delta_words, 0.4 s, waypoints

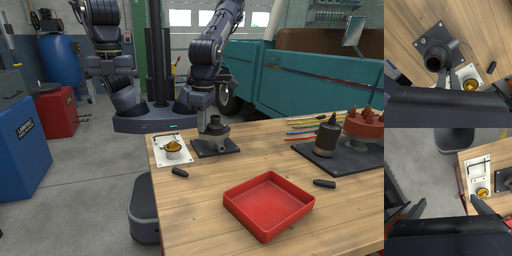R -219 170 576, 0 100 0, 99 0 11, 110. L 32 266 596, 0 100 0, -39 0 -92, 9. Base. Camera 1187, 0 41 91, 100 0 0

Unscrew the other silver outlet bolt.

R right 0 tipaway 0 L left 1 ccw 31 close 9 B500500500
